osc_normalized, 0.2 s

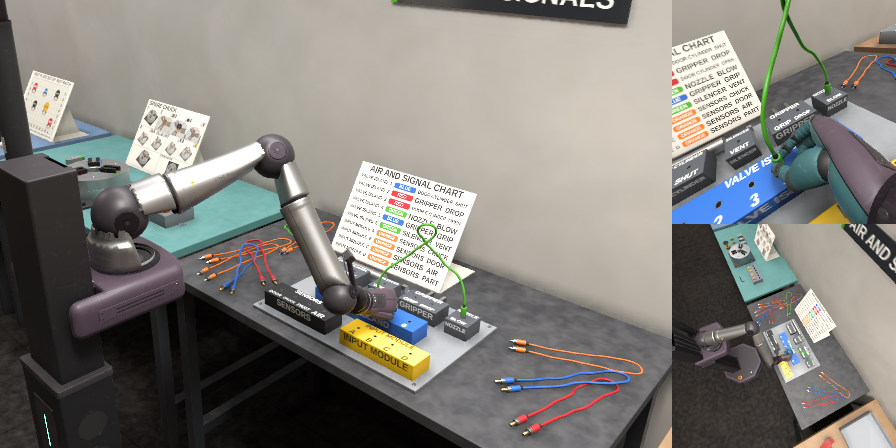R 597 -256 876, 54 58 -61, 74 -67 1, 1, tips 18 36 124, 17 59 125, 7 45 63, -10 44 56, -22 42 50. Base. Camera -554 -1161 1726, 68 62 -40, 68 -73 2

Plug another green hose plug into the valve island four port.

[0.001, 0.000, 0.011, 0.000, 0.000, 0.000, 0.99, 0.000, 0.000, 0.000, 0.000, 0.000, 0.000, 0.000, 0.000, 0.000, 0.000, 0.000, 0.000, 0.000, 0.000, 0.000, 0.000, 0.000, 0.000]
